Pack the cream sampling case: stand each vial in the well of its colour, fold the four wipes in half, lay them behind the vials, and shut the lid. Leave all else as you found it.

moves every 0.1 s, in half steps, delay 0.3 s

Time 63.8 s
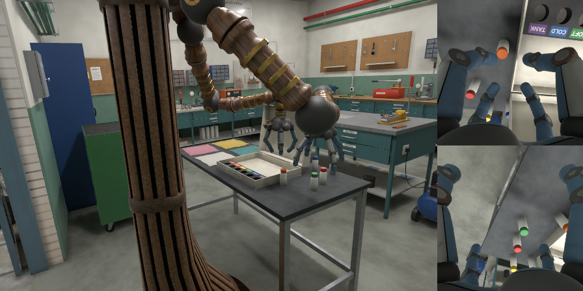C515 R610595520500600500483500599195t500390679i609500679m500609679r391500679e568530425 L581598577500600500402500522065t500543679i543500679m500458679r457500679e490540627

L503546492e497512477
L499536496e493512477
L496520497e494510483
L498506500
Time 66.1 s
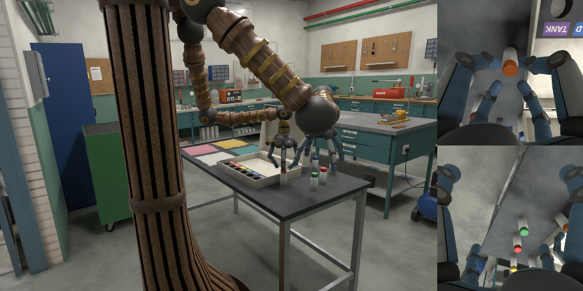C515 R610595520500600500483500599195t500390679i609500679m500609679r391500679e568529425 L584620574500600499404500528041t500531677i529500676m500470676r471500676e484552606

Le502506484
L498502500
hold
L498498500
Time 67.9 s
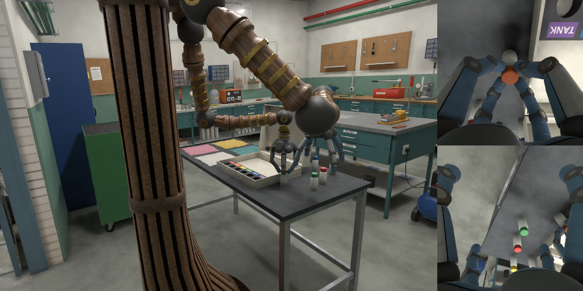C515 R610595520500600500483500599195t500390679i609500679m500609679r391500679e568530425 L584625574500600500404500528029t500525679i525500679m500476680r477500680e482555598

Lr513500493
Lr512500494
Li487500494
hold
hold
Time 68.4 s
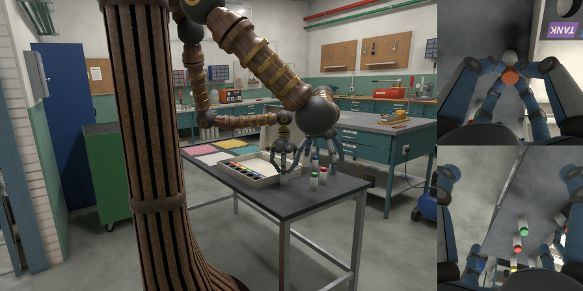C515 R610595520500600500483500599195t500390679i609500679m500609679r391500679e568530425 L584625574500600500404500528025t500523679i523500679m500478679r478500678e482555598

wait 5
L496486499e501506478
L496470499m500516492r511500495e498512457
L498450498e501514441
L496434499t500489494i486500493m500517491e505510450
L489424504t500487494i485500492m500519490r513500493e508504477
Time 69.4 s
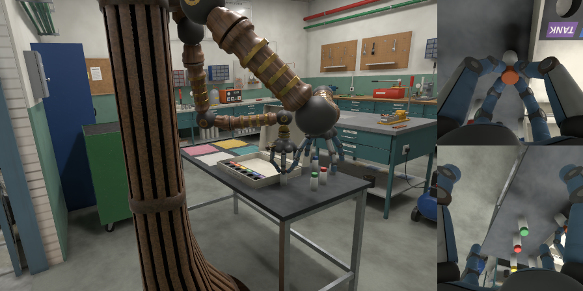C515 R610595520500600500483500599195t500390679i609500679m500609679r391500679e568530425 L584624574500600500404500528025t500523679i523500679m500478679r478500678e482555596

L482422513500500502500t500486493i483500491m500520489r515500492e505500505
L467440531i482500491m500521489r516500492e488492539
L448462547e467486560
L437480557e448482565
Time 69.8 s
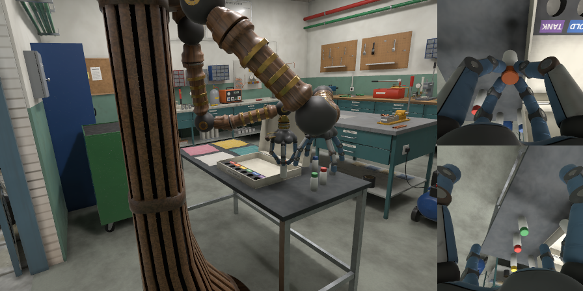C515 R610595520500600500483500599195t500390679i609500679m500609679r391500679e568529425 L583611575500600500404500528025t500522679i523500679m500478679r478500678e481557588

L432492561e440480564
L432500561e437476559
L433500559e438474551
L435500559e437472545
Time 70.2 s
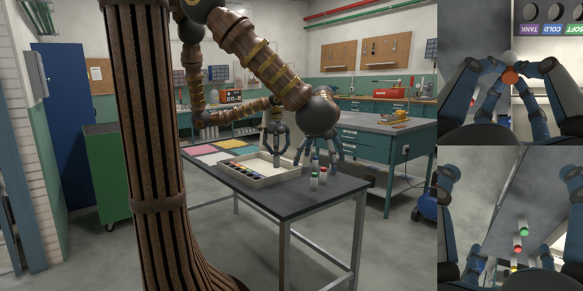C515 R610595520500600500483500598195t500390679i609500679m500609679r391500679e568529425 L574602584500600500404500528025t500522679i523500679m499478679r478500678e473554600

L435500559e436472539
L435498559e434470535
L433498559e435468531
L435498559e435466527
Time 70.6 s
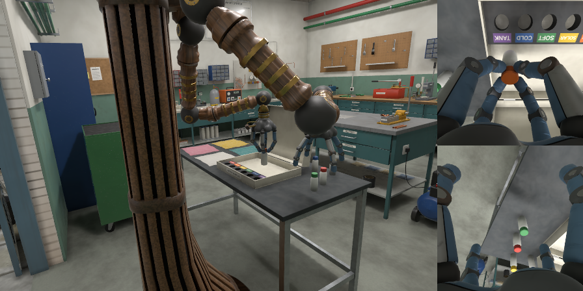C515 R610595520500600500483500599195t500390679i609500679m500609679r391500679e568529425 L560602598500600500404500528025t500522679i523500679m499478679r478500678e458548613

L435498559t500486493m501522488r515499492
L435498559
L435498559
L435498559
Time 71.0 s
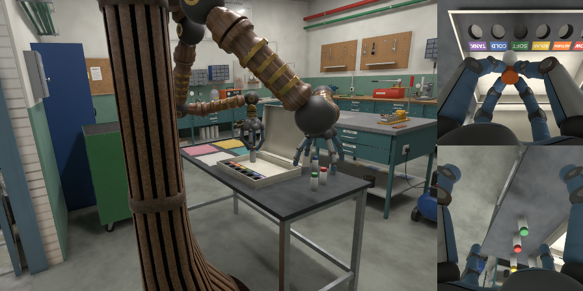C515 R610595520500600500483500599195t500390679i609500679m500609679r391500679e568529425 L546602611500600500404500528025t500522679i523500679m499478679r478500678e442541620

L435498559
L435502557
L437508555e451478489
L453528542
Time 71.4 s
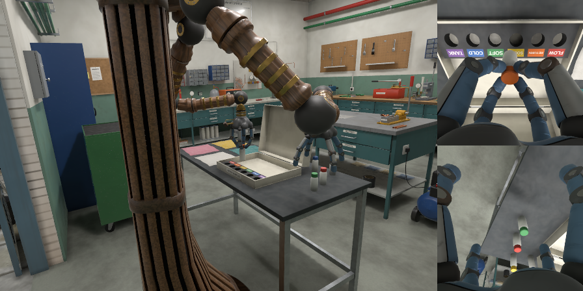C515 R610595520500600500483500598195t500390679i609500679m500609679r391500679e568529425 L531602625500600500404500528025t500522679i523500679m500478679r478500678e427533622

L470546524
L487544508
L496532501
L498516498
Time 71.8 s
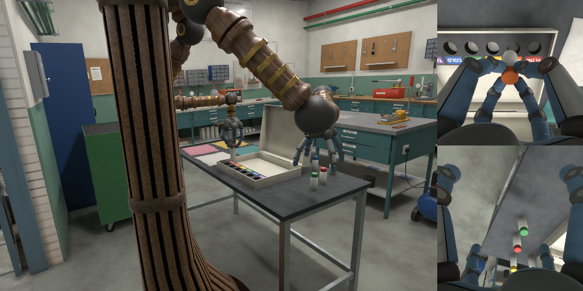C515 R610595520500600500483500598195t500390679i609500679m500609679r391500679e568529425 L519605637500600499404500527025t500522679i523500679m500478679r478500678e416527620

Lm500522488r514499493
hold
hold
Lt499487493i485500492m500520489r511499494
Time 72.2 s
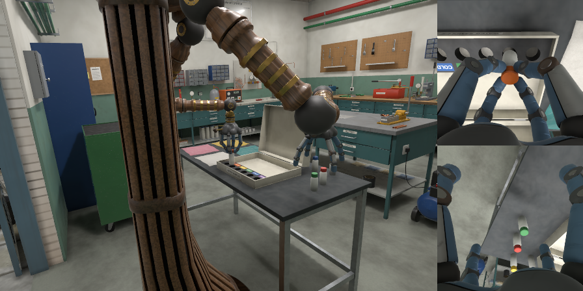C515 R610595520500600500483500599195t500390679i609500679m500609679r391500679e568529425 L517613638499600499404500528025t500522679i523500679m500478679r478500678e416528619

L501502496t499489494i488499494m500517491r508499496
L501506496t499489494
L501508496i488500494
L500508498t499489495
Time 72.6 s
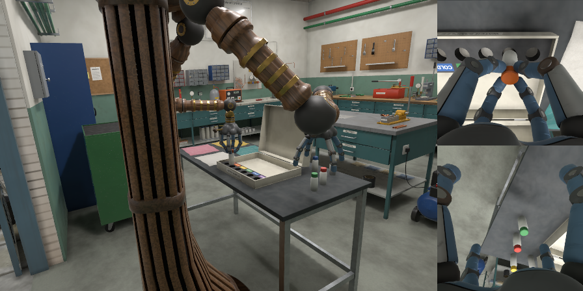C515 R610595520500600500483500598195t500390679i609500679m500609679r391500679e568529425 L517613638500600500404500528025t500522679i523500679m500478679r478500678e416528619

L498508498
L498508498
L498508498
L498508498t499487493i486500493m501519490r511499495
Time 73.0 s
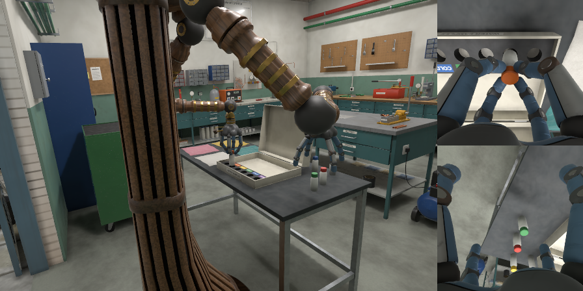C515 R610595520500600500483500598195t500390679i609500679m500609679r391500679e568529425 L518615638500600500404500528025t500522679i523500679m499478680r478500679e417529619

L498508498t499486493i484500492m501521489r512499494
L498508498t499485492i483500491m501523487r514499493
L496508497t499485492
L498508498t499485492
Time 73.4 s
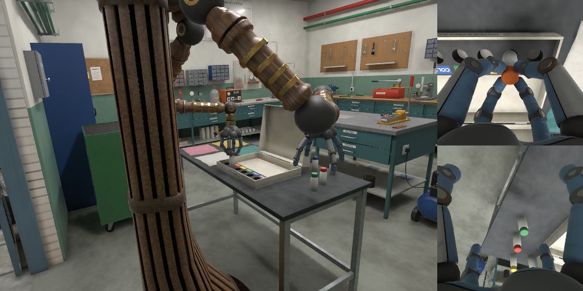C515 R610595520500600500483500598195t500390679i609500679m500609679r391500679e568529425 L518617638500600500404500528025t500522679i523500679m499478679r478500679e417529618

L498508498t499485492
L498508498
L498508498
L498508498
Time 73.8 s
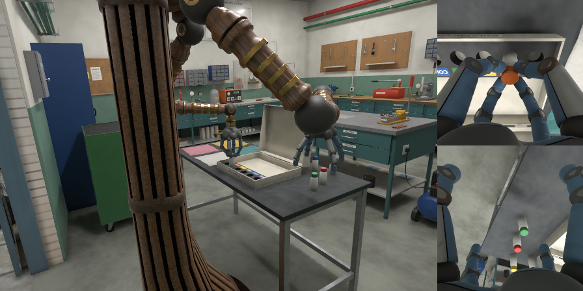C515 R610595520500600500483500598195t500390679i609500679m500609679r391500679e568529425 L518620638499600500404500528024t500522679i523500679m499478679r478500679e417530618

L498508498
L498508498
L498508498
L498508498
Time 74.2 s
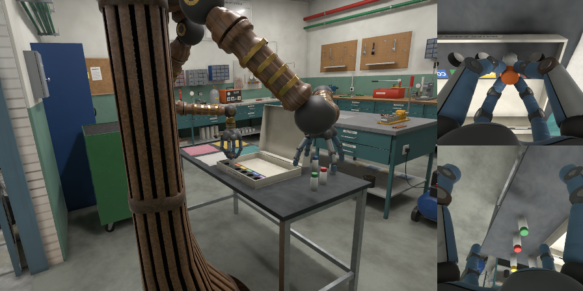C515 R610595520500600500483500599195t500390679i609500679m500609679r391500679e568529425 L518622638499600500404500528024t500522679i523500679m499478679r478500679e418530618

hold
L498498498
hold
Lt499485492r513499494
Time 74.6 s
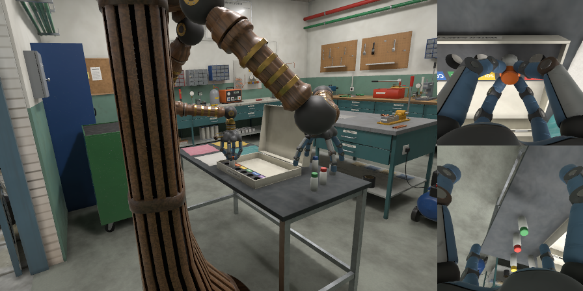C515 R610595520500600500483500598195t500390679i609500679m500609679r391500679e568529425 L518624638500600500404500527024t500522679i523500679m500478679r478500678e418531617

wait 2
Lt499485492
Lt499488494i486500493m500519490r510499495
Lt500495498i495500498m500507497r504500499
Lt500501500i501500500m500499500r499500500
Lt500501500i501500500m500499500r499500500
Lt500502500i502500500m500499500r498500500
Lt500502499i502500499m500498499r498500499
Lt500505499i505500499m500494499r495500499
Lt500510500i510500500m500488499r490500500
Lt500512500i512500501m500487500r487500501
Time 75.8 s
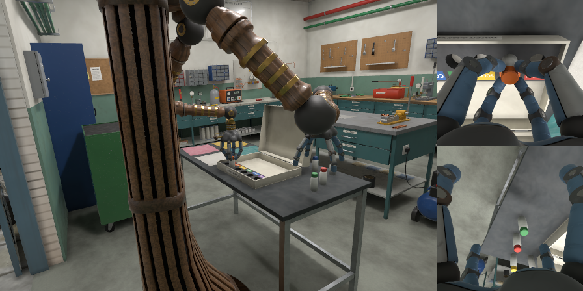C515 R610595520500600500483500599195t500390679i609500679m500609679r391500679e568529425 L518624638500600500404500527029t500524680i525500679m499476680r476500679e418531617

Li509500501
Lm501496500r494500500
hold
hold
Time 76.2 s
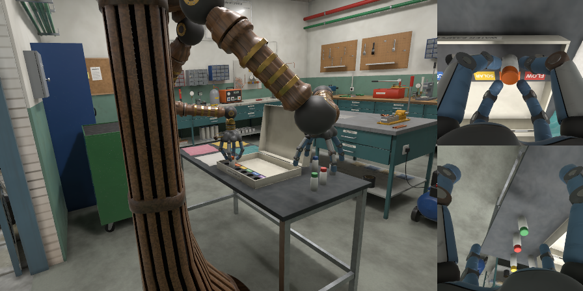C515 R610595520500600500483500599195t500390679i609500679m500609679r391500679e568529425 L518624638500600500404500527051t500535679i535500679m499465679r466500679e418531617

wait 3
L498496498
L498486498
L498474498
L498462498
L498454498502500498500
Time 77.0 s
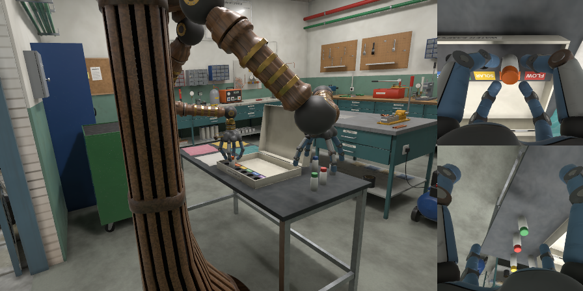C515 R610595520500600500483500598195t500390679i609500679m500609679r391500679e568529425 L518624638499600500404500528056t500538679i538500679m500463679r462500679e418531617

L498456498
L498466498
L498480498
hold
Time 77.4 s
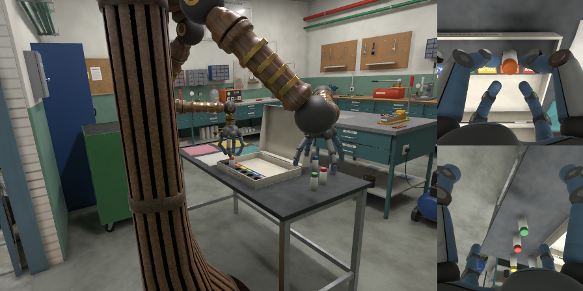C515 R610595520500600500483500598195t500390679i609500679m500609679r391500679e568529425 L518615638500600501404500528056t500538679i538500679m500463679r462500679e416529618

hold
hold
Le506514485
Le510530463
Le513536453
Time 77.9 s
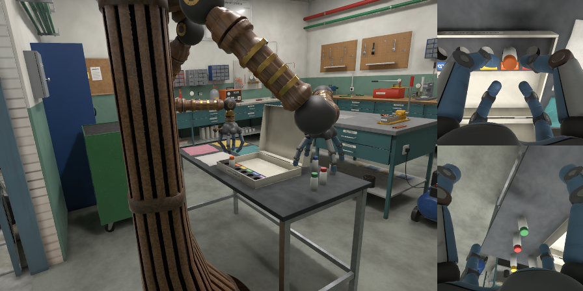C515 R610595520500600500483500598195t500390679i609500679m500609679r391500679e568529425 L518612638500600501404500528056t500538679i538500679m500463679r462500679e416528618

Le515534452
Le517534452
Le519532454
L503498496e519526466
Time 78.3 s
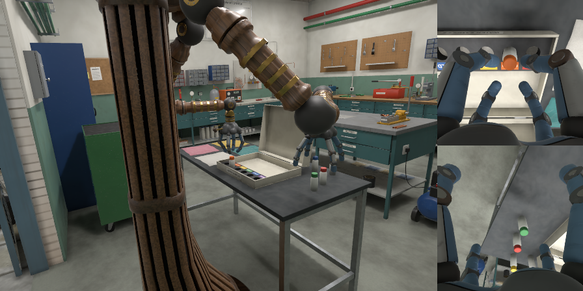C515 R610595520500600500483500598195t500390679i609500679m500609679r391500679e568530425 L518612638500600500404500528056t500538679i538500679m500463679r462500679e417533611

L514494490e519512497
L527492482e525510512
L545488472e539518508
L560482463e554526502
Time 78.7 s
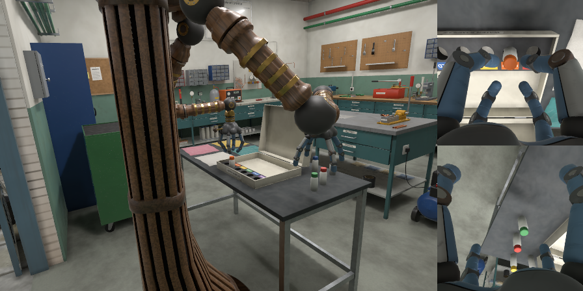C515 R610595520500600500483500598195t500390679i609500679m500609679r391500679e568529425 L518612638501600500404500528056t500538679i538500679m500463679r462500679e419539602

L571480456
L578480453
L580482451
L580486451
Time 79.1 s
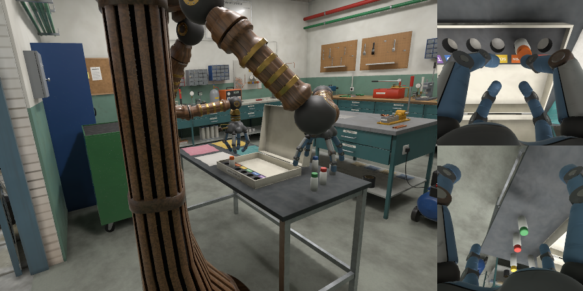C515 R610595520500600500483500598195t500390679i609500679m500609679r391500679e568529425 L528609633500600500404500528056t500538679i538500679m500463679r462500679e427543603

L580488453500500500500
L578490453
L574492454e586530450
L571494458
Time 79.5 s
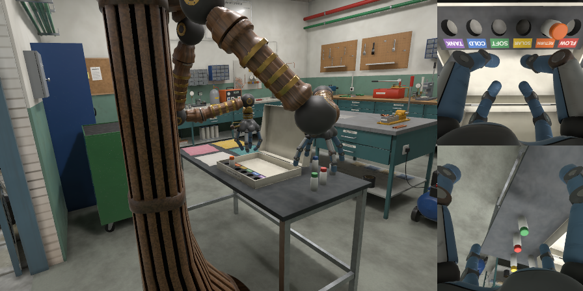C515 R610595520500600500483500599195t500390679i609500679m500609679r391500679e568529425 L545606622500600500404500528056t500538679i538500679m500463679r462500679e444550600

L571496458
L573498456
L567498459
L558498462
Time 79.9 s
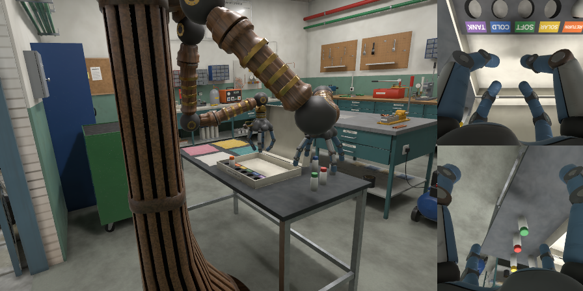C515 R610595520500600500483500598195t500390679i609500679m500609679r391500679e568529425 L562604613500600500404500528056t500538679i538500679m500463679r462500679e463557590

L556500464
L562500463e590486398
L571498460
L577496459
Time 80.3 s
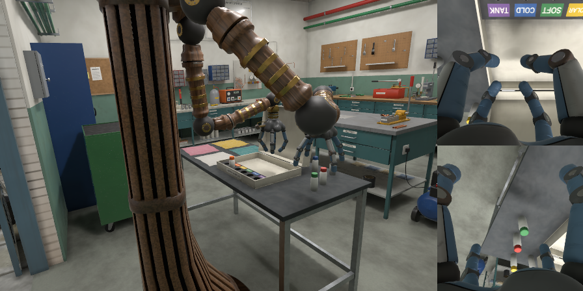C515 R610595520500600500483500599195t500390679i609500679m500609679r391500679e568529425 L578604604500600499404500528056t500538679i538500679m500463679r462500679e482560570

L581496456
L583498456
L581498456
L579498457e575462461
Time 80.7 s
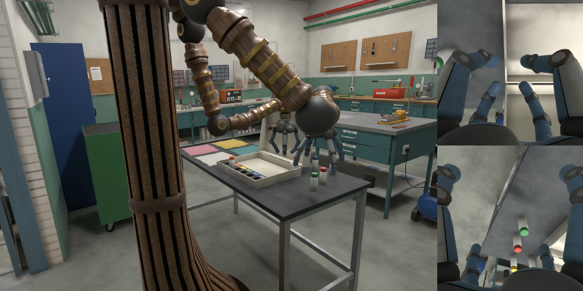C515 R610595520500600500483500599195t500390679i609500679m500609679r391500679e568529425 L593605595500600499404500528056t500538679i538500679m500463679r462500679e501555550

L579500457
L580508455
L579518459
L570528464
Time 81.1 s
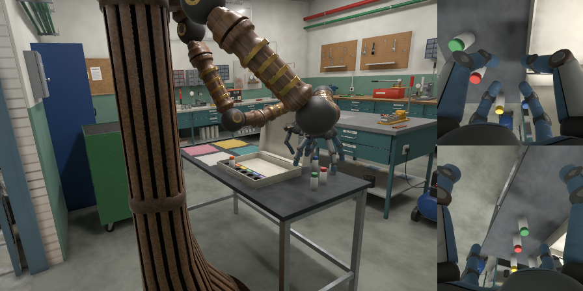C515 R610595520500600500483500599195t500390679i609500679m500609679r391500679e568530425 L611605585499600500404499528056t500538679i538500679m500463679r462500679e518548541

L559534470
L544532478
L528524486
L513514494
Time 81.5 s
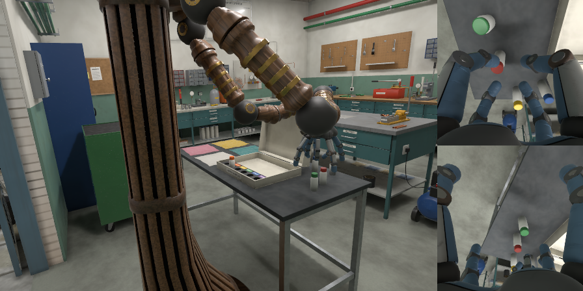C515 R610595520500600500483500599195t500390679i609500679m500609679r391500679e568530425 L629609575499600500404499528056t500538679i538500679m500463679r462500679e532539537

hold
hold
hold
hold
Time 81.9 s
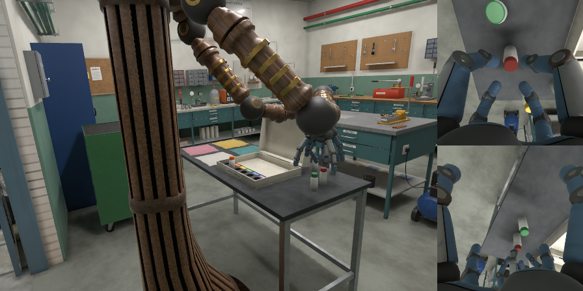C515 R610595520500600500483500599195t500390679i609500679m500609679r391500679e568530425 L636614571499600501404499527056t500538679i538500679m500463679r462500679e537536537

hold
hold
L497500504
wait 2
L498504500t500499500i498500500m500501500r501500500
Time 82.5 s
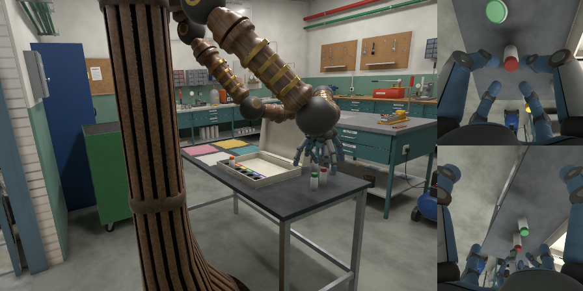C515 R610595520500600500483500599195t500390679i609500679m500609679r391500679e568530425 L636614571500600501404500527056t500538679i538500679m500463679r462500679e537536537

L498512500i498500500
L498522502t500496498i493500497m500506498r506500498
L497530504t500498500i497500500m500502500r502500500
L498532502t500498499i497500499m500502499r502500499
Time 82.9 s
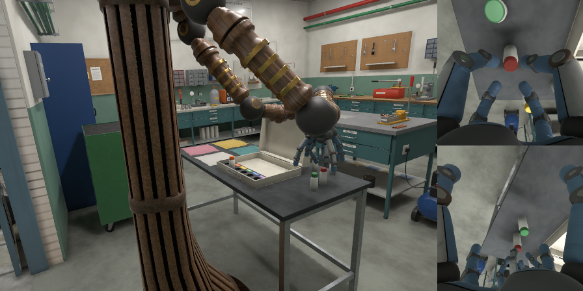C515 R610595520500600500483500599195t500390679i609500679m500609679r391500679e568530425 L636615572500600501404500527056t500538679i538500679m500463679r462500679e537536538

L498530502t500495498i492500497m500507497r507500497
L498524500t500501500i500501500m499500500r499500500
L498516502t500497499i495500498m500505498r505500498
Lt500494498i491500497m500509497r509500497
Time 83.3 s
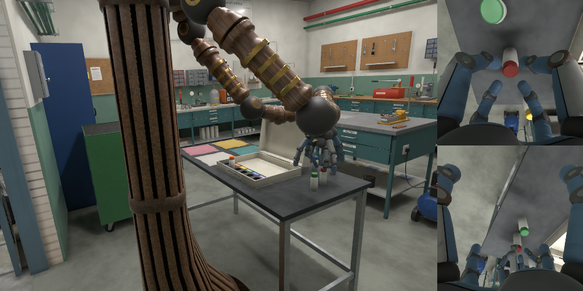C515 R610595520500600500483500599195t500390679i609500679m500609679r391500679e568530425 L637621572500600501404500527050t500535678i533500678m500466678r465500678e538536540

L498500502t500490496i486500494m500514494r514500494
L498498500t500503502i506500503m500495503r495500503
hold
Li513500505m500487506r489500506
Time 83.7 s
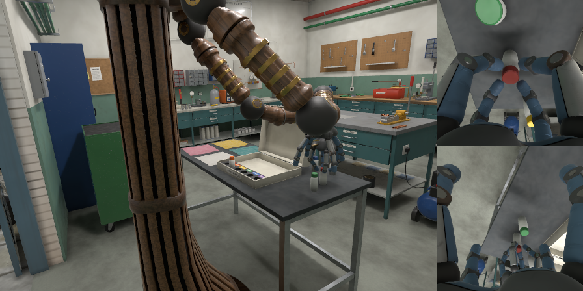C515 R610595520500600500483500599195t500390679i609500679m500609679r391500679e568530425 L637625572500600501404500527040t500531677i528500676m500471676r470500676e538536541

Li506500502m500495502r496500502
Lt500496500i496500500m500504500r504500500
Lr506500500
Lr506500500
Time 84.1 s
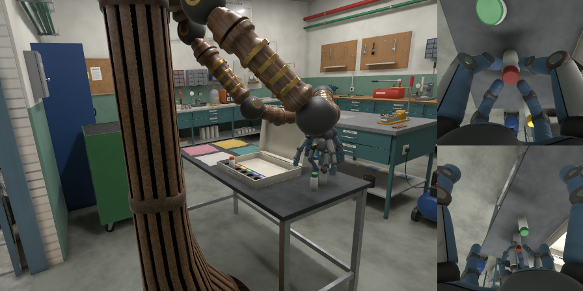C515 R610595520500600500483500599195t500390679i609500679m500609679r391500679e568530425 L637625572500600501404500527046t500533678i532500679m500468679r467500679e538536541

Lt500496500i495500500m500505500r506500500
Lt500496500i495500500m500504500r506500499
Li495500500m500505500r506500499
Lt500496501i495500500m500505500r506500500
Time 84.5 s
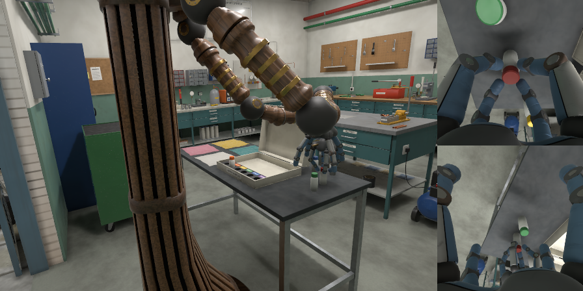C515 R610595520500600500483500599195t500390679i609500679m500609679r391500679e568530425 L637625572500600501404500527040t500530678i529500679m500471679r470500679e538536541

Lt500496500i495500500m500505500r505500500
Lt500495500i499500500m500505500r499500500
Lt500499499i498500499m500501499r502500499
Lt500495497i491500495m500507496r509501495
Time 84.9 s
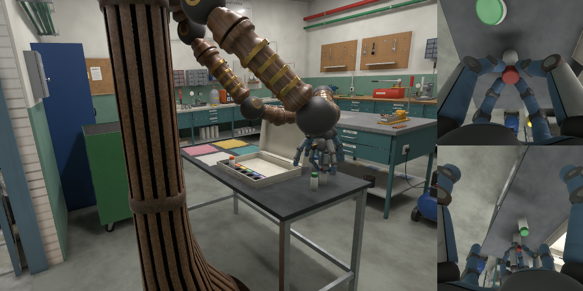C515 R610595520500600500483500599195t500390679i609500679m500609679r391500679e568530425 L637625572500600501404500527029t500525679i524500679m500476679r477500679e538536541

Lt500490495i484500492m500514492r517501492
Lt500487493i480500489m500518490r520500489
Li481500490m500517491r519500490
Lt500488494
hold
